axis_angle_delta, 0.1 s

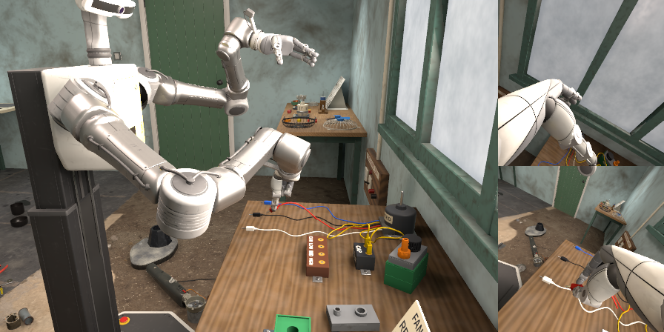R 548 -74 101, -19 5 -98, 14 99 2, 0, tips 17 39 133, 17 60 135, 7 48 68, -11 46 60. L 625 103 513, 41 -77 -49, -89 -46 -3, 104, tips 9 10 133, 25 -112 135, 7 -113 135, -11 -113 131. Base. Camera 508 -1086 547, -3 95 -30, 100 3 -2

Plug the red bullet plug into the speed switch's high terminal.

right position: 1.3 -2.8 0.7; rotation: -0.13 -0.99 -0.03 9.0; gripper: 0.0; thumb: 0.4 3.1 -1.4; index: 0.7 -3.1 -1.7; middle: 0.0 0.0 -0.1; ring: 0.0 0.1 0.0
left position: 0.0 0.0 0.0; rotation: 0.48 -0.40 0.78 0.1
base: 0.0 0.0 0.0
